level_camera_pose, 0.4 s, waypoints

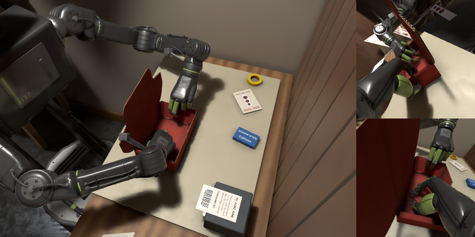R -117 868 501, -33 92 22, 50 -3 87, 12, tips 15 42 121, 24 57 125, 9 80 121, -10 42 57, -22 41 52. L -29 838 636, -8 98 -16, 42 18 89, 15, tips 15 -36 122, 24 -67 124, 7 -66 124, -10 -41 58, -22 -41 52. Base. Camera 895, -3 81 58, 100 3 0
R471717375467592522550497587012t500500500i500500500m500500500r500500500l500500500 L493709409492598484542518589015t500500500i500500500m500500500r500500500l500500500 B500500500

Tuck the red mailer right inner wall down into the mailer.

R470720375465591520550500587000t503525489i496485493m497495503r500501499l500501499 L493708409492598484542518589000t500497499i500502500m499501500r499500500l501499499
